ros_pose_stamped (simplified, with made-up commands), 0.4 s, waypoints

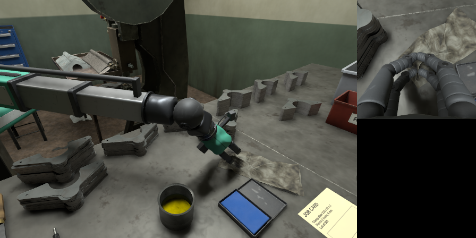R 990 -31 798, 52 39 -76, 60 -80 0, 0, tips 18 -3 147, 18 6 148, -18 10 148, -18 -6 148. Camera 899 -538 1220, -12 85 -52, 99 14 -1
pose: {position: {x: 0.9902, y: -0.0313, z: 0.7982}, orientation: {x: -0.891, y: -0.297, z: -0.326, w: 0.108}}
gripper: {position: 0.0000}
thumb: {thumb_x: 0.0184, thumb_y: -0.0029, thumb_z: 0.1472}
index: {index_x: 0.0184, index_y: 0.0062, index_z: 0.1480}
middle: {middle_x: -0.0184, middle_y: 0.0105, middle_z: 0.1477}
ring: {ring_x: -0.0184, ring_y: -0.0057, ring_z: 0.1481}

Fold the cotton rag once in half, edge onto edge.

pose: {position: {x: 0.9954, y: -0.0362, z: 0.8367}, orientation: {x: -0.858, y: -0.261, z: -0.422, w: 0.129}}
gripper: {position: 0.0005}
thumb: {thumb_x: 0.0184, thumb_y: 0.0245, thumb_z: 0.1297}
index: {index_x: 0.0184, index_y: -0.0327, index_z: 0.1203}
middle: {middle_x: -0.0184, middle_y: -0.0284, middle_z: 0.1220}
ring: {ring_x: -0.0184, ring_y: 0.0339, ring_z: 0.1203}
